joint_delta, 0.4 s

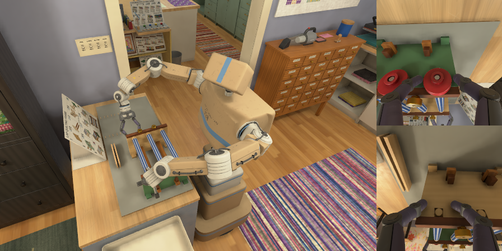R joints 111 30 -122 66 -51 47 -42, 519 -219 156, -1 50 -86, -100 -2 0, 43, tips 0 -31 146, 0 29 147. L joints 115 21 -128 72 -34 44 -19, 518 131 164, -1 -51 -86, 100 1 -1, 57, tips 0 34 145, 0 -39 147. Torso joints 435. Base. Camera 625 750 1116, -32 -65 -69, -91 41 3

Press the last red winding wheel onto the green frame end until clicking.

R513504491496493514491501t500500500i500500500 L515509496502494514494509t500507501i500498500 B500500500
